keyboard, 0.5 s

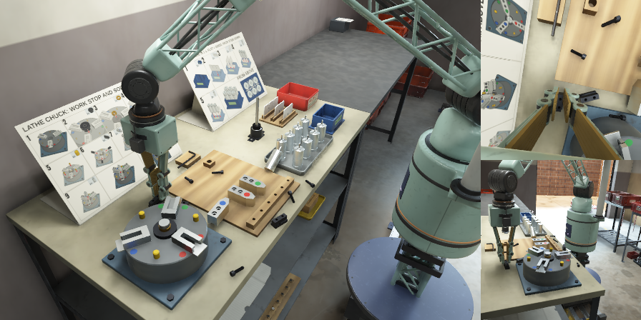R -232 665 772, 0 100 0, 87 0 -49, 12. Base. Camera 701, 0 58 81, 100 -1 0

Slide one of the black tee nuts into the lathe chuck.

> d3 r37 s2 q3 x12
